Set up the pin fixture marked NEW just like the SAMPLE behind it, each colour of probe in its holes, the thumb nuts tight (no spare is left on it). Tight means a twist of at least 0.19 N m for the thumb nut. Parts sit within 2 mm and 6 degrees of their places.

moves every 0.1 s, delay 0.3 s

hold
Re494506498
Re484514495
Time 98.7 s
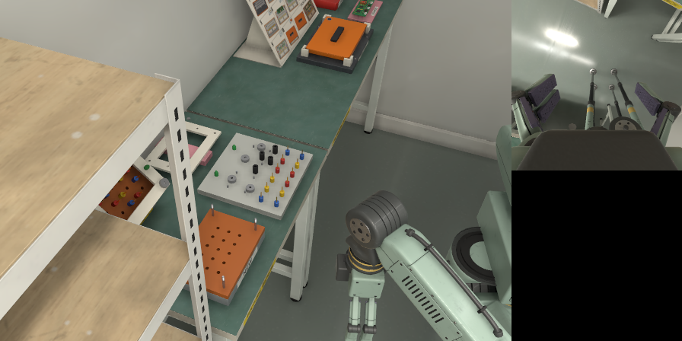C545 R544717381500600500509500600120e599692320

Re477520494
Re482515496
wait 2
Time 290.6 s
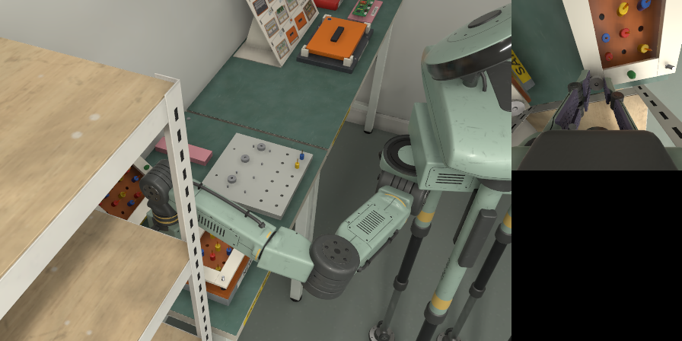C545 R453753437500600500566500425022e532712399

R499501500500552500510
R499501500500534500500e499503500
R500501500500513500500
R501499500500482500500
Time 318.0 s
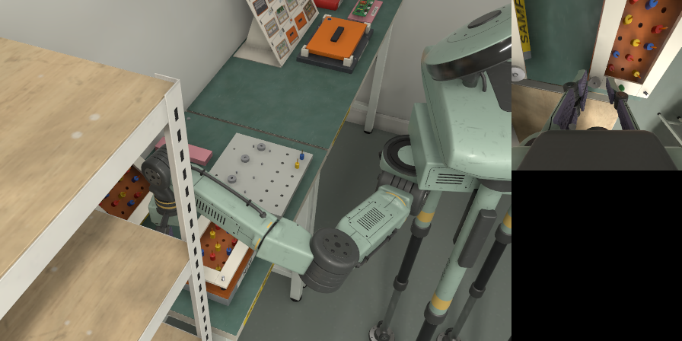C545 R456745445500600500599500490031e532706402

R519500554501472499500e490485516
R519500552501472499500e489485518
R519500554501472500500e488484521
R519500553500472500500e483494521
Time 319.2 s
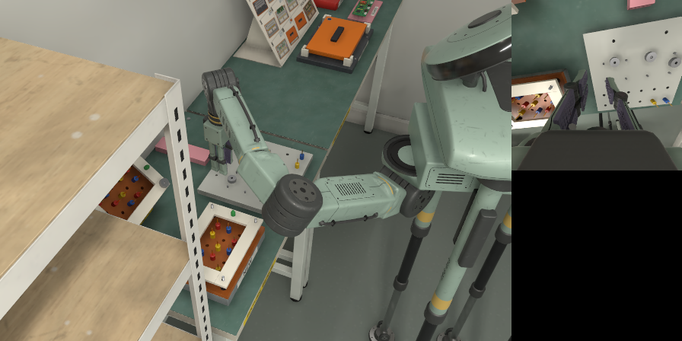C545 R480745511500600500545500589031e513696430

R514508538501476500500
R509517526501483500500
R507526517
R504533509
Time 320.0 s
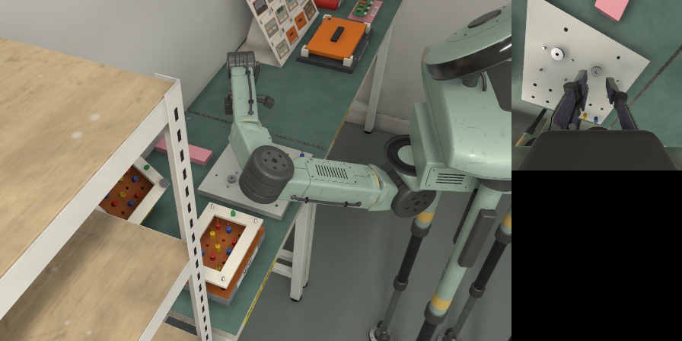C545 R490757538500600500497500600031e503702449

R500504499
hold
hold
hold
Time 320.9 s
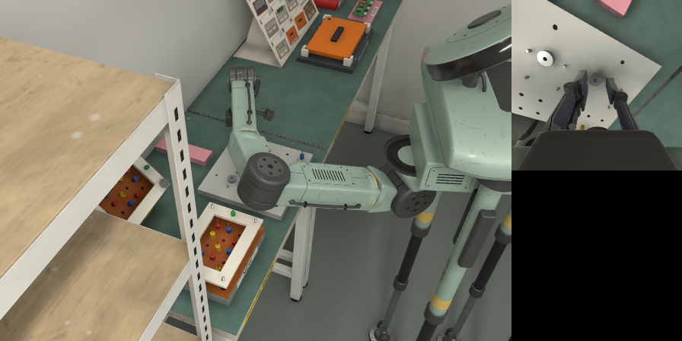C545 R491765538500600500497500600031e502705448

hold
hold
hold
R500500499500500500469
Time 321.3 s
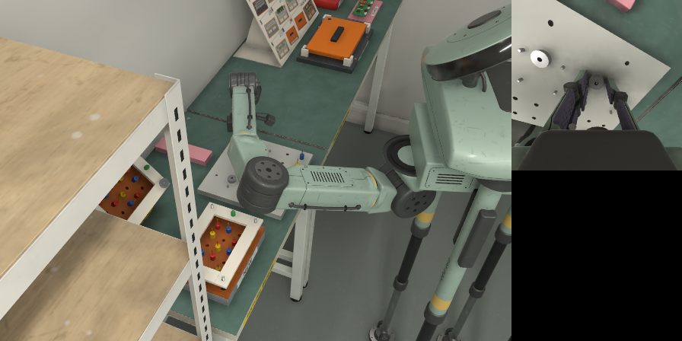C545 R491769538500600500497500600031e502706448

hold
hold
hold
hold
hold
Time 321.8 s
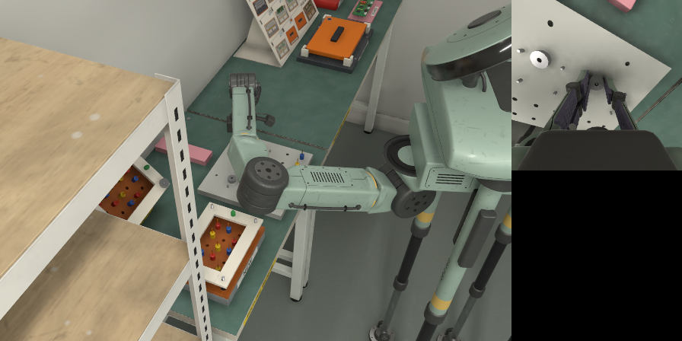C545 R491769537500600500497500600024e502706447

hold
hold
hold
hold
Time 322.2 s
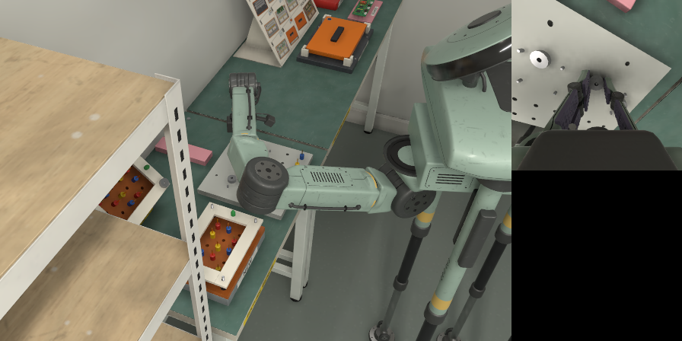C545 R491769537500600500497500600022e502706447

R500493500
R500484500
R500471500
R500462499e506480502
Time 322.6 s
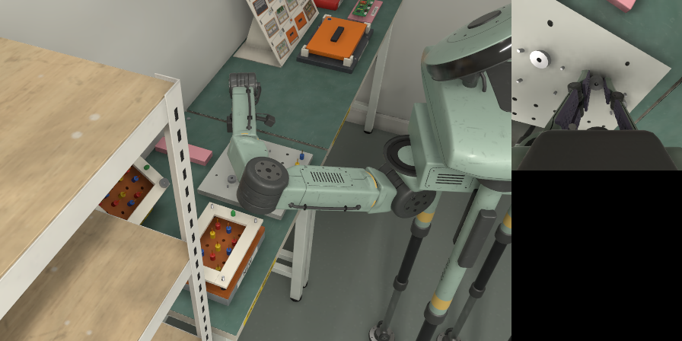C545 R491768537500600500497500600022e502706447

R501457494e509477498
R502460488499497500500
R503470477500486500500e509493482
R503481466500474500500e510501471
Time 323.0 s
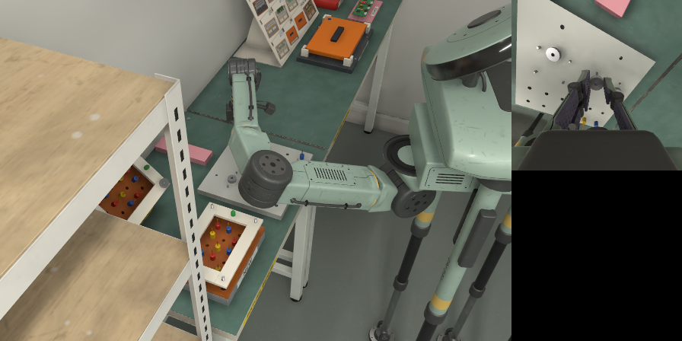C545 R491754536500600500497500600022e505699447

R504493455500467499500
R505498449500465499500
R506500446499465499500
R507500444499464500500e536490453
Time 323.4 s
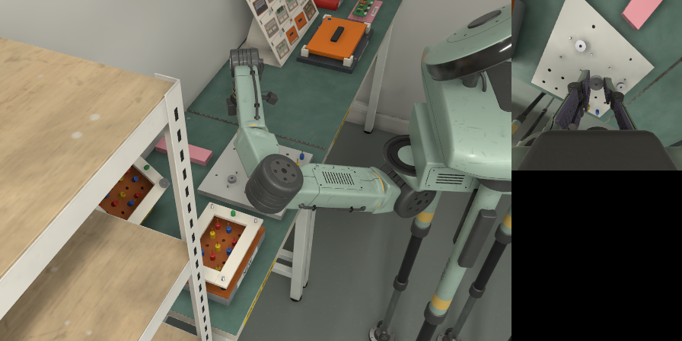C545 R492745523500600501467499594022e510697435

R507501444499464499500e534501454
R506500444500464499500e533511456
R506501444500464499500e536510459
R506501445499464499500e543501463
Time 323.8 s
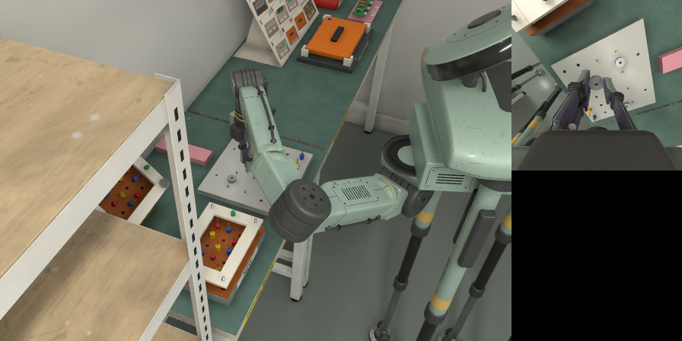C545 R495744501499600500425499566022e523696415

R506500447499466499500
R505501451499469500500
R504505462499476500500
R503510476500484500500
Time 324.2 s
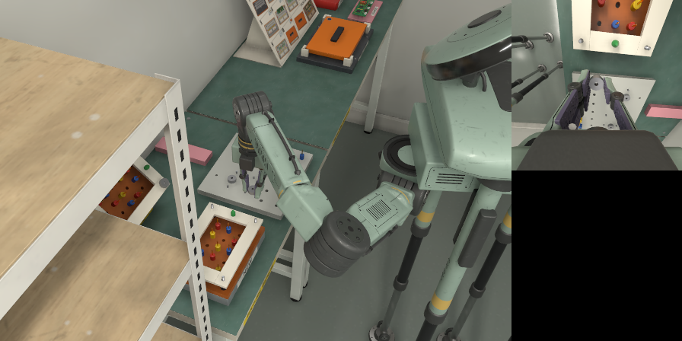C545 R497745478500600501402500521022e540698399

R501512490
R500511497500498500500
R500506500
hold
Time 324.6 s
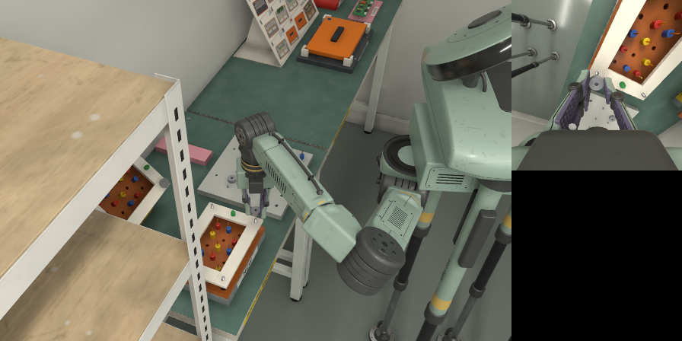C545 R498748467500600501400500496022e550700393

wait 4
R499501500
R499503500
R500505500
R500505500
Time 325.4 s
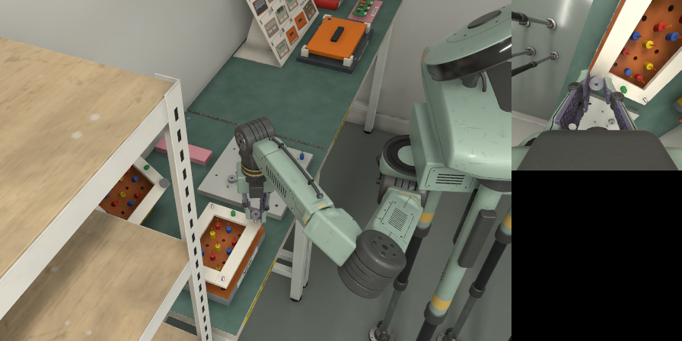C545 R498750467500600500400500495022e550700393

R500505500
R500505500
R500505500
R500504500
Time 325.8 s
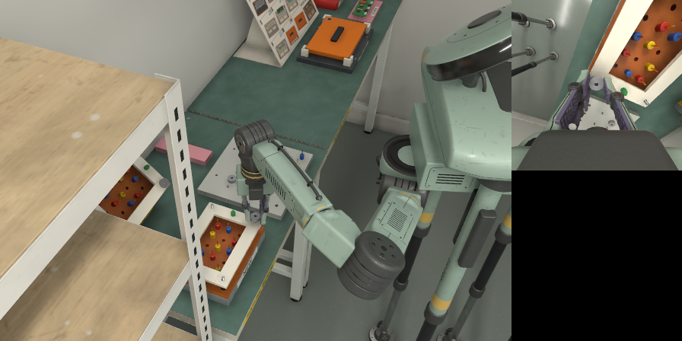C545 R498752466500600500400500495022e549701392

hold
hold
R500501500500522500500e496507499
R500501500500543500500
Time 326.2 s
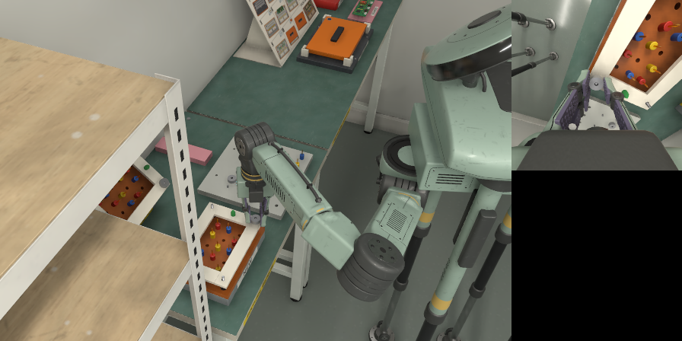C545 R498753466500600500400500495022e549702392

R500501501500554500500
R500501501500555500500e493514499
R500501500500555500500e498505500
R500501500500555500500e501499500
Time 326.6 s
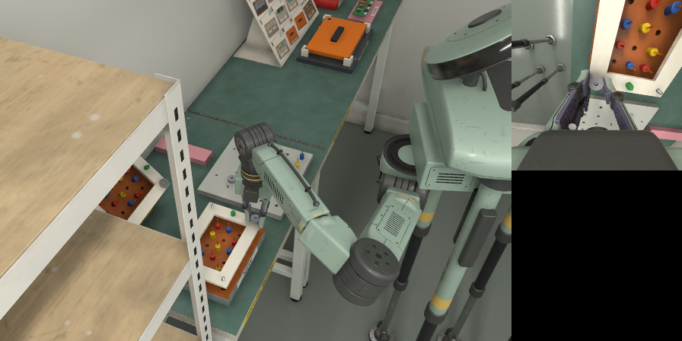C545 R498753466500600500409500542022e546708391

R500501500500556500500e499502500
R501501500500554501500e500501500
R501501500500555500500e500502499
R501501500500554500500e501499500
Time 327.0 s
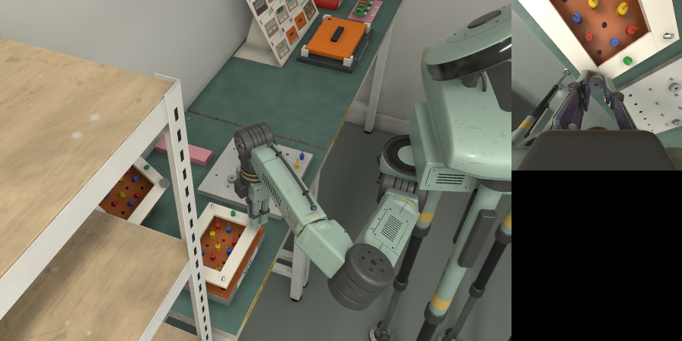C545 R498753467500600500466500594022e546709392

R500501500500555500500e500500500
R500501500500555500500e500500500
R500501499500555500500e500502499
R500501499500554500500e501501499
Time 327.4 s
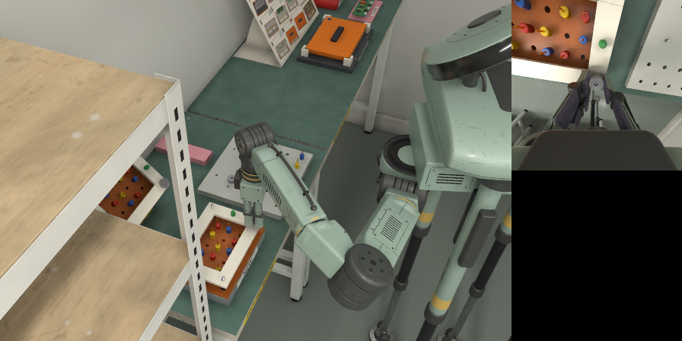C545 R498753467500600500542500591022e546709392

R500501499500555500500e500503499
R500501499500554500500e501499500
R500501499500555500500e500501500
R500501499500554500500e501499500
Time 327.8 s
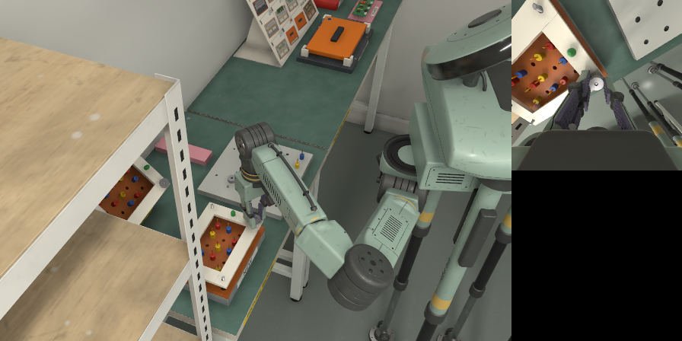C545 R499753467500600500594500535022e546709391

R500501499500555500500e500501500
R500501499500554500500e501499500
R500501499500555500500e500502499
R499501499500555500500e500500500
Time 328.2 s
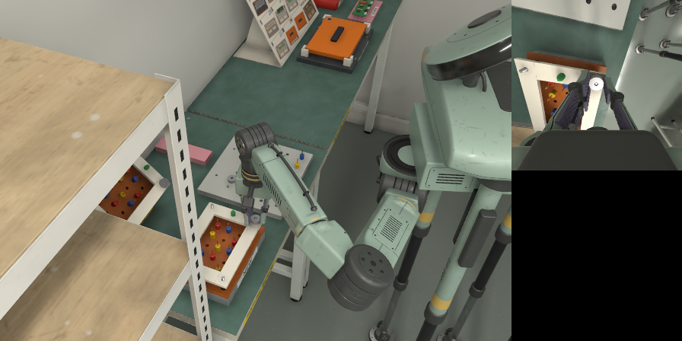C545 R499753466500600500591500458022e546709391

R499501500500554500500e500501499
R499501500500554500500e501498500
R499501500500555500500e499502500
R499501500500554500500e501500499
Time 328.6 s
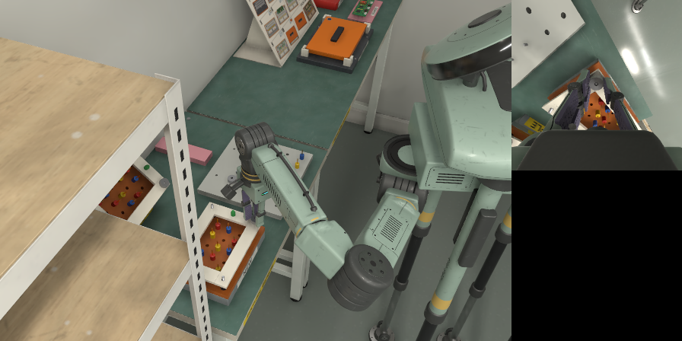C545 R499753466500600500535500406022e546709391

R499501500501554500500e500503499
R499501500501552500510e497509499
R500501500500535500509
R500501500500514500500
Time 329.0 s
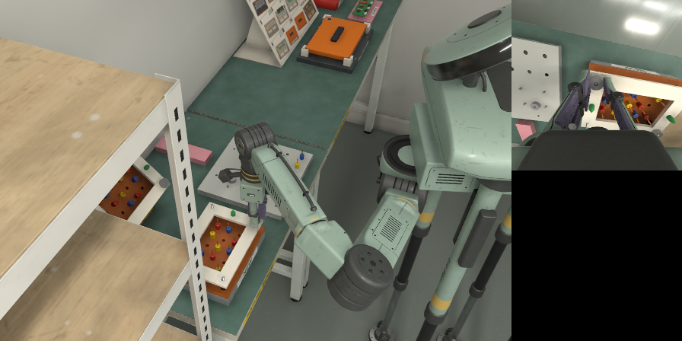C545 R498753466500600500458500409022e546709391

R500500500500483500500
R500499500500458500500e509480501
R500499500500446500500
R501500500500443500500e513473503
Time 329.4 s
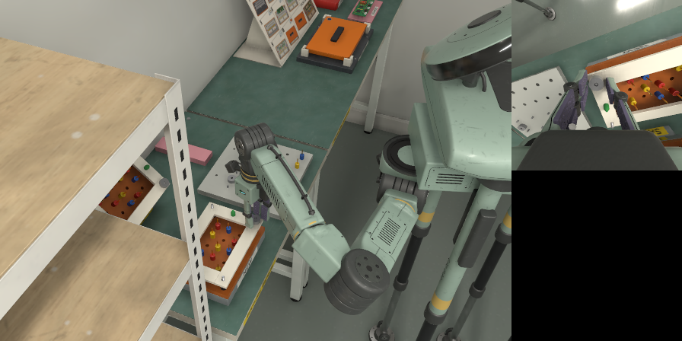C545 R498754466500600500440500420031e545712391

R500500500500444500500
R500500500500444500500e506487502
R500499500500443500500e503495500
R501500500500443500500e501500499
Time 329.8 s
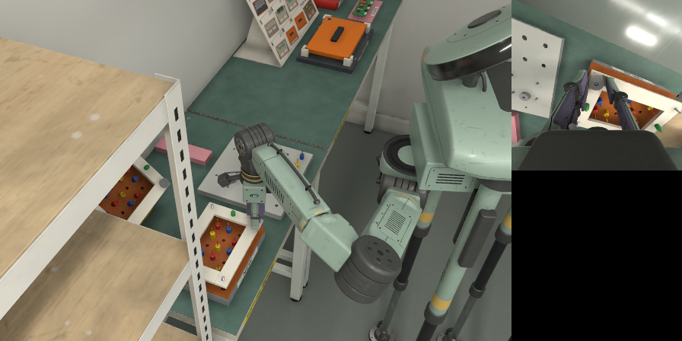C545 R498754466500600500514500401031e550701393

R501500500500444500500
R500500501500444500500e501499500
R500499500500444500500e498505499
R500500500500444500500e499502500
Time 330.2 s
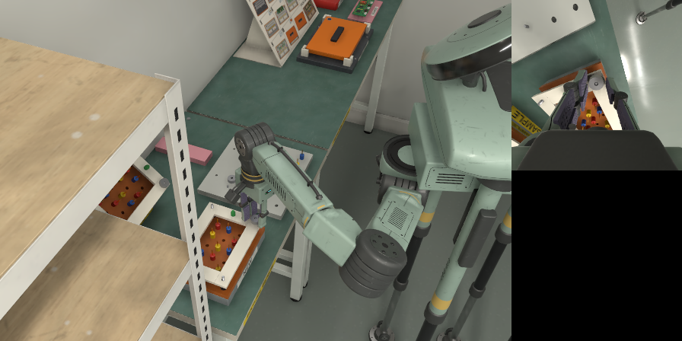C545 R499754466500600500582500443031e551699393

R500500500500443500500e499501500
R500500501500445500500e499500500
R499500501500445500500e498502500
R500500500500444500500e501497501
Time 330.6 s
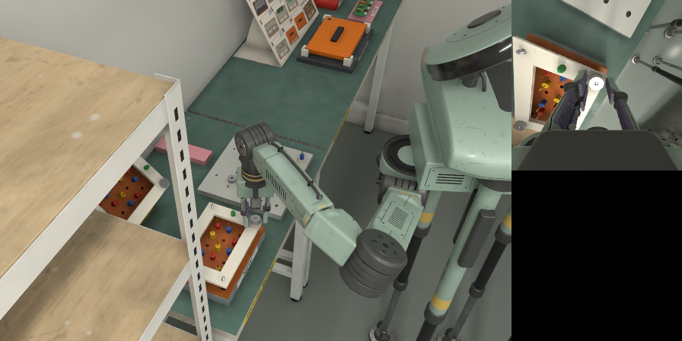C545 R499753466500600500598500520031e550699393

R500500500500443500500e501499500
R500500500500442500500e499501500
R499500500500443500500e500500500
R499500500500443500500e499503499
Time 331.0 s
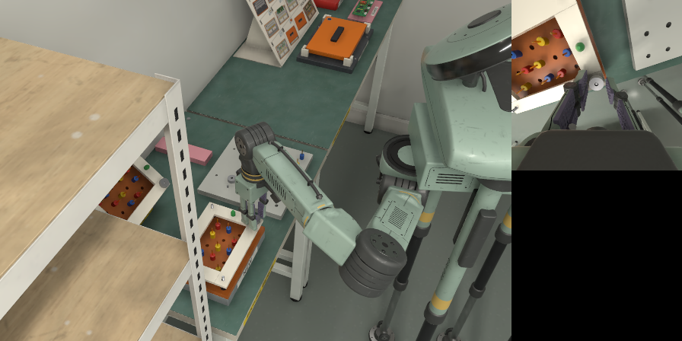C545 R499753467500600500554500584031e550699393

R500499500500443500500e499501500
R500500500501443500500e499502500
R500500500500444500500e502496500
R500500500500445500500e501499500
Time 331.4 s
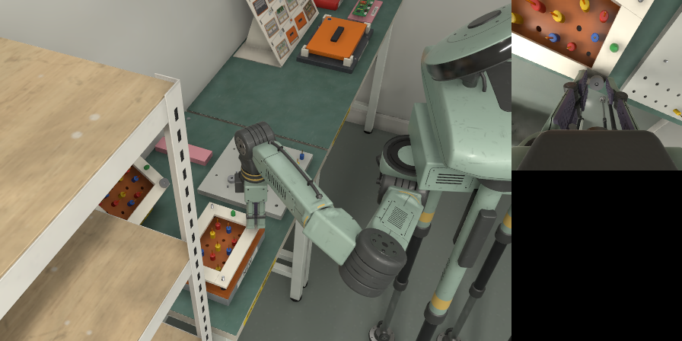C545 R498753467500600500476500597031e550700393

R500500500500444500500e499502500
R500500500500444500500e500500500
R500500500500444500500
R500500500500447500483e507485503
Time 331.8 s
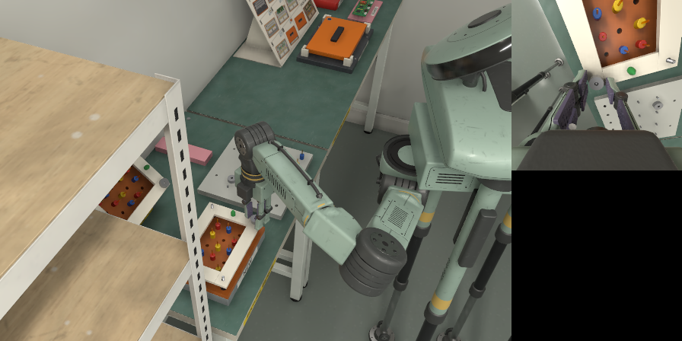C545 R498753467500600500413500550031e550700393

R500500499500464500500
R500500500501484500500
R500500500500495500500
R500500500500499500500
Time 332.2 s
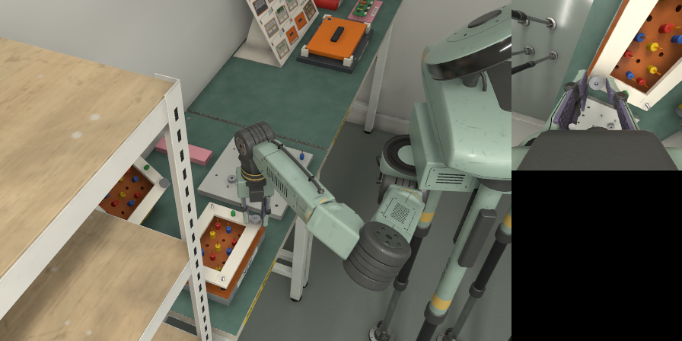C545 R498753467500600500402500482027e552695394

hold
hold
hold
hold
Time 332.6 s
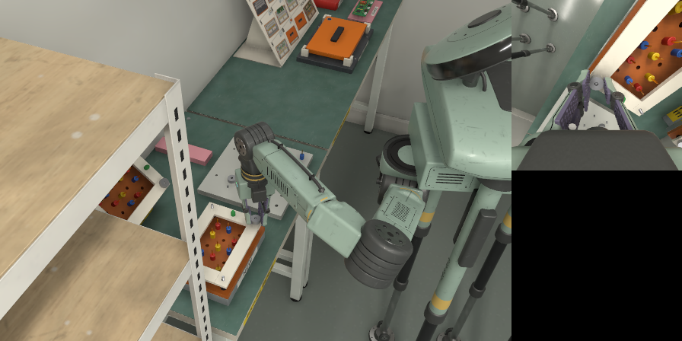C545 R498753466500600500402500478022e552695394

R500500500500523500490
R500500500500545500500
R500500500500555500500
R500500500500554500500
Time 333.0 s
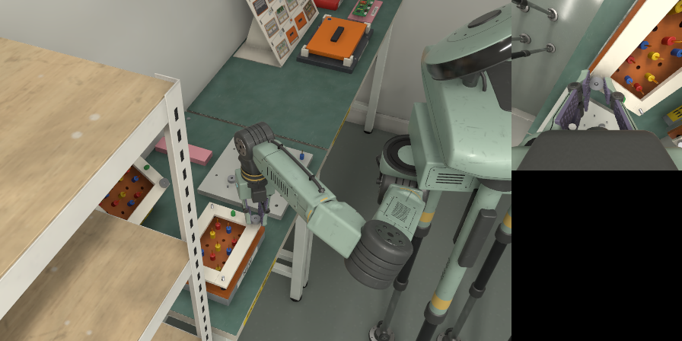C545 R498753467500600500401500489022e551697393

R500500500500556500500e489525497
R500500500500555500500e496511498
R500500500500555500500e498504500
R500500500500555500500e502496500
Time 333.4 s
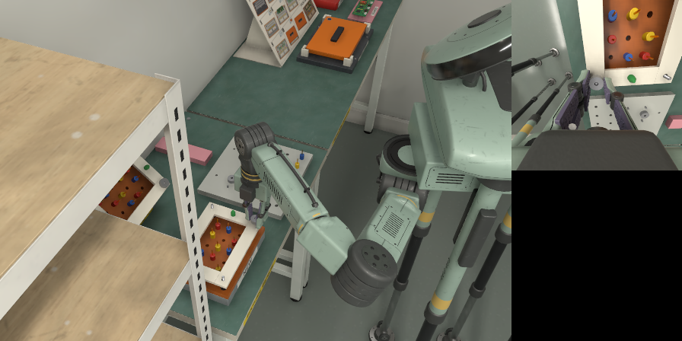C545 R498753467500600500423500564022e546708392

R500500500500557500500e500500500
R500500500500556500500e501498500
R500500500500555500500e499504499
R500500500500556500500e501498500
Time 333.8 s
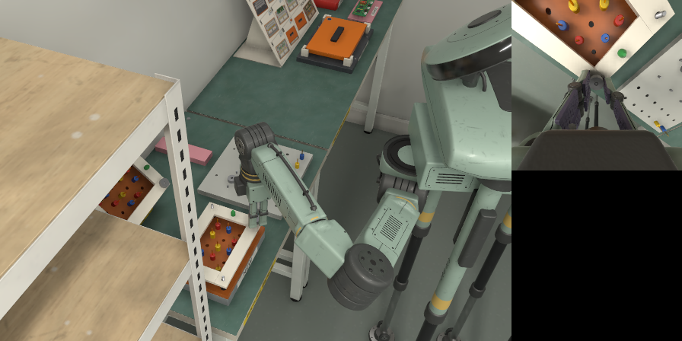C545 R498754467500600500492500600022e546709392

R500500500500556500500e500502499
R500500500500555500500e502498499
R500500500500555500500e499504499
R500500500501555500500e502499499
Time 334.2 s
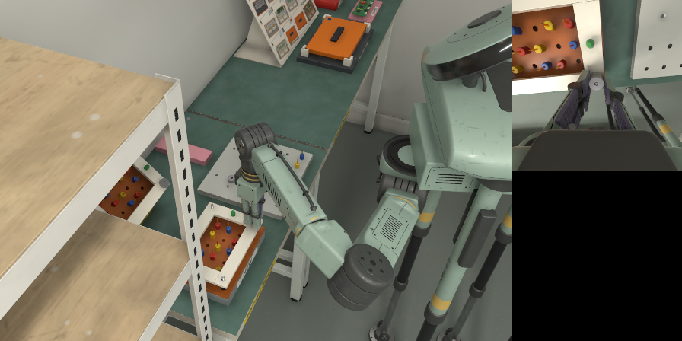C545 R499754467500600500566500575022e546709392

R500499500501555500500e501499500
R500499500500556500500e502496500
R500499500500556500500e499502500
R500499500500556500500e500500500
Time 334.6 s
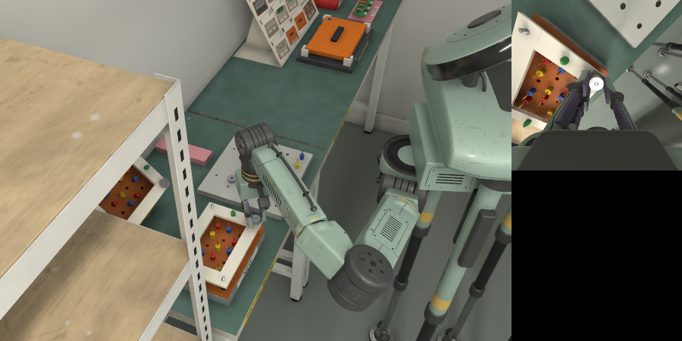C545 R499754466500600500600500505022e546709391

R500499500500556500500e499501500
R500499500500555500500e501499499
R500499500500556500500e499502500
R500499500500556500500e501498500
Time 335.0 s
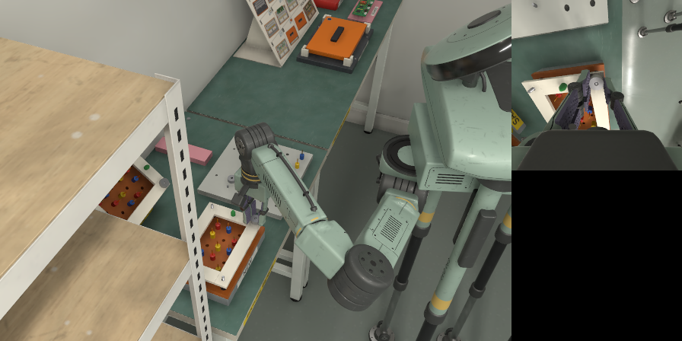C545 R499754466500600500573500431022e546709391

R500499500500556500500e499502500
R500499500500555500500e501499499
R500499500501557500500e498507499
R500499500500553500510
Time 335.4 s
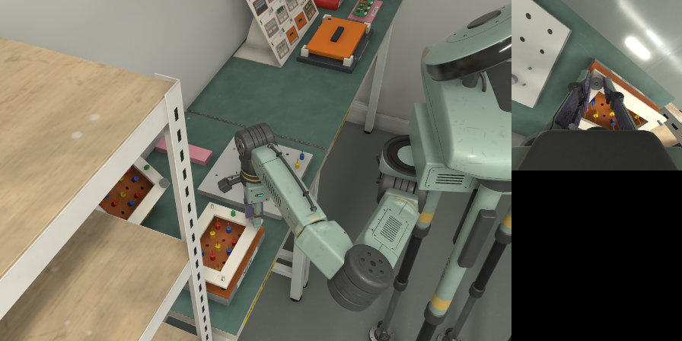C545 R498754466500600500502500400022e546709391

R500499500500536500500
R500500500500514500500
R500501500500483500500e505491499
R500501500500458500500e510479500
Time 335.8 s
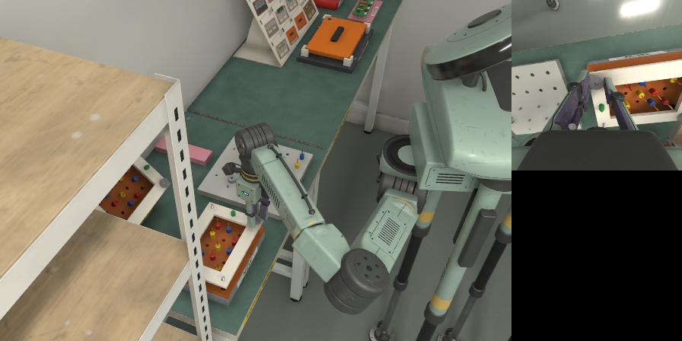C545 R498753466500600500437500422030e544714391

R500500500500446500500
R501499500501444500500e513475502
R501500500501443500500
R501499499500444500500
